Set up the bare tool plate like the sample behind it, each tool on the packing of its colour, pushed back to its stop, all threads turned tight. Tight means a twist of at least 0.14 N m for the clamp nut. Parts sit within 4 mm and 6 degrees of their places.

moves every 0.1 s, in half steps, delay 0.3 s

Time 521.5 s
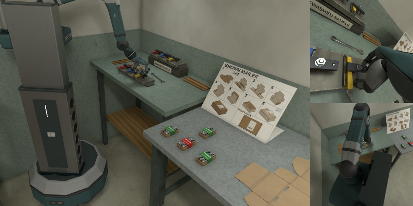C529 R487654618503600499600497508009t517531606i517566609m507543574e429518610

R502498530t501500500i500501500
R500498532504500498500
R487500521t505502499
R470502502t503502498
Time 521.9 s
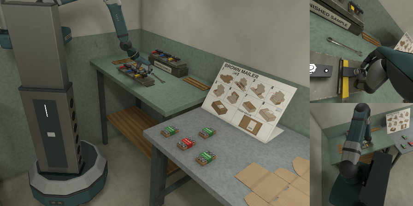C529 R491654619502600500600498508009t514529607i518563608m507543574e430520611

R471498484498500500500t501501499
R488498473496500500500t499500500
R506500470496500502500
R510502471496500502500i500496499
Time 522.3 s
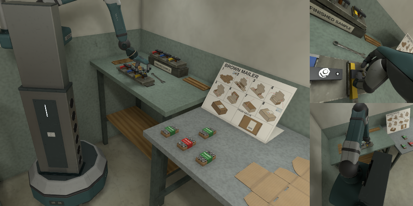C529 R488654624503600502600497508008t518530606i518564608m507543574e429519613

R505500480i500496499
Ri500498499
Ri500500499
R500500498500500500500i500501500
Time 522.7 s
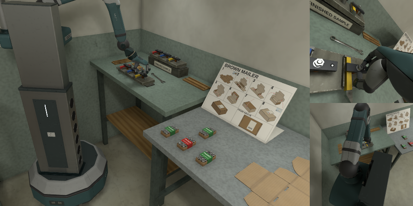C529 R488654618502600499600498508008t518530606i518564608m507543574e429519610

hold
hold
R516500503
R528500506
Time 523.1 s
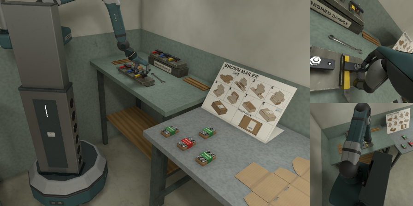C529 R488654617503600499600497508008t517530606i518563607m507543574e429519610

R519500513502500500500
R504500524504500500500
R502498530504500498500
R502498530504500498500
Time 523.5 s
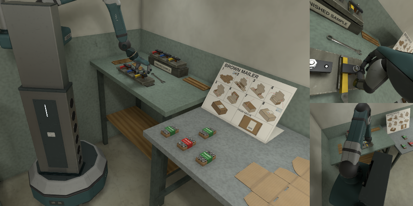C529 R491654617503600499600497508008t517530606i518564608m507543574e430520610

R489498519t504502499
R468500502t502502498
R469500484t501501499
R488500475496500500500
